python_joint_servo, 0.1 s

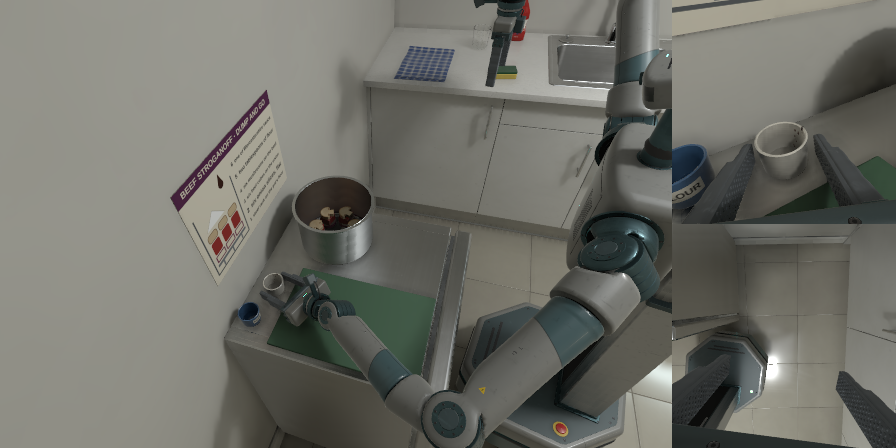R joints -15 131 39 109 -47 92 -140, 450 -354 343, 0 0 -100, 0 -100 0, 128. L joints 52 62 -62 92 -149 21 45, 809 429 20, 91 -20 -36, -21 -98 0, 72. Torso joints 621. Base. Camera 283 869 939, 38 -57 -73, -88 -48 -9
right.servo_j([-0.265, 2.286, 0.688, 1.895, -0.819, 1.614, -2.450])
right.gripper.move(0.128)
left.servo_j([0.905, 1.079, -1.079, 1.614, -2.606, 0.370, 0.790])
left.gripper.move(0.072)
torso.move(0.621)
base.move(0.000, 0.000, 0.000)

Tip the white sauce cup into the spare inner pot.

left.servo_j([0.896, 1.100, -1.067, 1.647, -2.610, 0.383, 0.801])
